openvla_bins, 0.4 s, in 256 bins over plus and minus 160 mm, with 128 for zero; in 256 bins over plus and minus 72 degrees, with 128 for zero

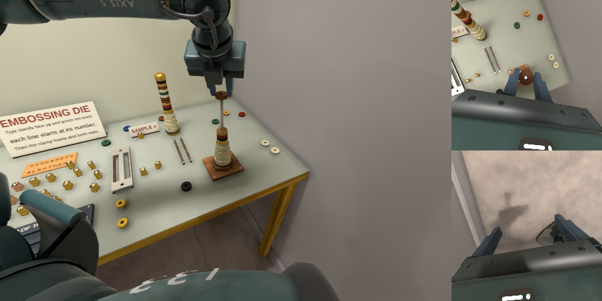R 325 895 435, -3 86 51, -83 27 -49, 110. L -11 -146 444, 8 31 95, 99 10 -11, 29. Base. Head 21 42. Camera 1275, 0 -74 -67

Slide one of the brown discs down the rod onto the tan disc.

128 128 128 128 128 128 255 128 131 131 128 128 128 46 128 128 128 128 128
